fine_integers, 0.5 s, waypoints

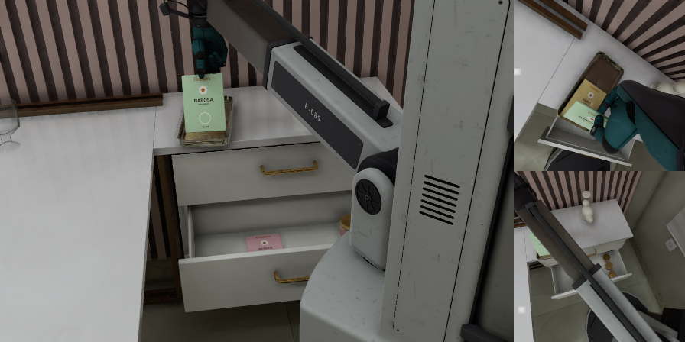R 685 -202 479, -34 49 -81, 41 -69 -59, 0, tips 18 39 104, 20 54 103, 7 33 70, -8 29 64, -17 31 56. Camera -238 728 1011, 54 -66 -52, -78 -62 -3
68536,-20204,47946,-24331,-6904,2718,0,1762,3900,10356,1953,5431,10268,685,3285,7026,-801,2909,6389,-1712,3128,5609

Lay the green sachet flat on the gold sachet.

68906,-20145,45238,-24119,-6530,2256,0,1857,4467,10082,2019,4997,9958,682,3292,7024,-825,2937,6245,-1658,3125,5681
